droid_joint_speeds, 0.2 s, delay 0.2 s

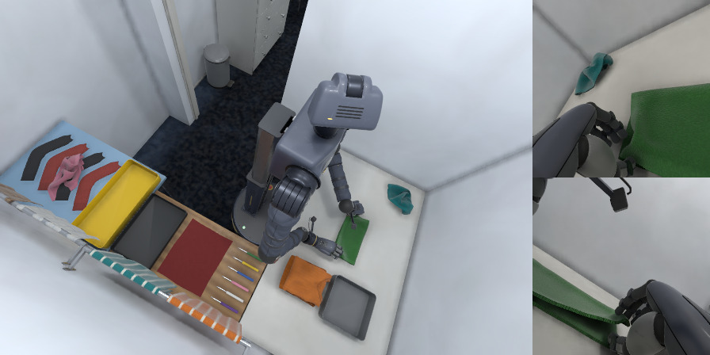R joints 8 27 -74 71 -89 -59 138, 438 -123 814, 71 13 -70, 70 4 72, 26, tips 15 28 124, 21 69 125, 4 69 125, -13 66 122, -27 68 109. L joints 7 8 -47 81 -31 -81 94, 439 111 807, 5 5 -100, -75 -66 -7, 29, tips 15 -25 124, 21 -69 125, 4 -69 125, -12 -69 122, -28 -71 109. Torso joints 890. Base. Camera 48 -497 2085, -10 38 -92, 85 51 12

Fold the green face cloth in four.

[0.00, 0.00, 0.00, 0.00, 0.00, 0.00, 0.00, 0.78, 0.000, 0.000, 0.000, 0.000, -0.005, 0.004, 0.000, -0.006, -0.001, 0.000, 0.000, 0.000, 0.000, 0.000, 0.000, 0.00, 0.00, 0.00, 0.00, 0.00, 0.00, 0.00, 0.70, 0.000, 0.000, 0.000, 0.000, 0.000, 0.000, 0.000, 0.000, 0.000, 0.000, 0.000, 0.000, 0.000, 0.000, 0.000, 0.000, 0.000, 0.000, 0.00]
